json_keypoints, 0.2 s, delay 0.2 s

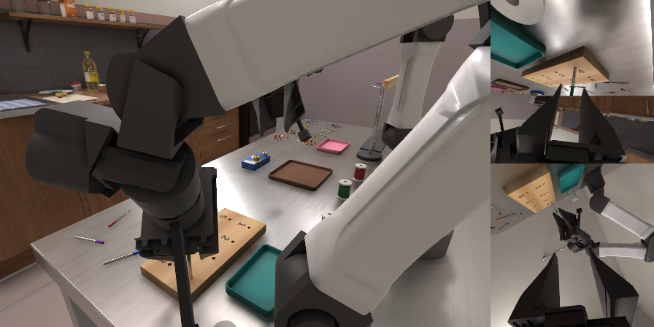R 269 42 173, -24 94 -25, -94 -17 29, 50. L 245 306 62, 45 -51 -73, 75 66 0, 33. Camera 21 492 310, 53 -76 -38, -82 -58 0
{"right": {"points": [297.8, -70.3, 203.3, 301.4, 47.8, 162.7, 235.7, 36.2, 183.2]}, "left": {"points": [190.7, 367.8, 149.8, 265.1, 323.7, 62.6, 225.3, 288.7, 62.4]}}

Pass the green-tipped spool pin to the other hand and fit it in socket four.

{"right": {"points": [297.8, -70.2, 203.2, 301.3, 47.9, 162.5, 235.6, 36.3, 183.1]}, "left": {"points": [184.3, 373.7, 182.1, 265.0, 336.0, 94.4, 212.7, 289.6, 94.1]}}
